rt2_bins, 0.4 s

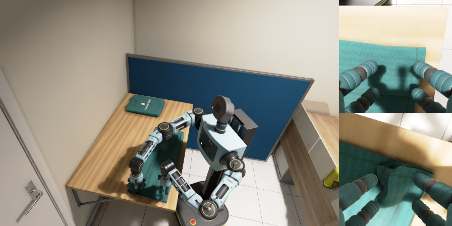R 582 -2 52, 0 0 -100, 97 -26 0, 40, tips 19 -28 131, 19 28 131, -19 28 131, -19 -28 131. L 421 85 76, 0 0 -100, 52 85 0, 39, tips 18 28 131, 19 -28 131, -19 -28 131, -19 28 131. Base. Camera 732 730 1259, -32 -71 -62, -93 35 8

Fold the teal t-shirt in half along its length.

0 128 127 128 128 128 182 165 128 128 128 128 128 128 128 128 128 128 128 128 129 130 121 128 128 128 165 128 128 128 128 128 128 128 128 128 128 128 128 128 128 128
